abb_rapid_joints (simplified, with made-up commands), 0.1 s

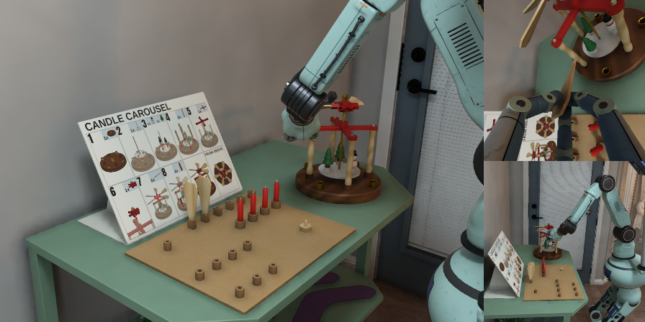R joints -8 17 124 -91 49 -49, 491 -119 1029, 46 -69 -56, -45 37 -82, 1, tips 0 -11 146, 6 4 145, -6 4 146. Torso joints 277. Base. Camera -200 1002 1436, 58 -74 -35, -79 -62 2
MoveAbsJ [-8.0,17.4,123.6,-91.5,49.3,-48.6], v10, fine, tool0;
g_MoveTo 0.8;
Set_thumb [0.0,-11.0,146.1];
Set_index [6.1,4.1,145.2];
Set_middle [-5.5,3.9,145.8];
Set_torso [277.4];
Set_base [0.0,0.0,0.0];

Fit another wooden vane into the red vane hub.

MoveAbsJ [-7.9,16.4,130.7,-101.9,58.2,-48.8], v500, fine, tool0;
g_MoveTo 0.0;
Set_thumb [0.0,-0.6,140.7];
Set_index [-5.6,-2.8,137.5];
Set_middle [6.5,-4.1,137.8];
